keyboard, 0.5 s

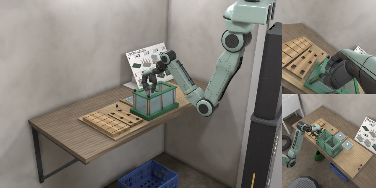R 56 840 1926, 1 100 1, -69 -1 73, 23, tips 20 35 149, 31 77 150, 8 78 150, -13 49 79. Base. Camera 1913, 0 41 91, 100 0 0

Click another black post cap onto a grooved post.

> d66 f2 w88 e7
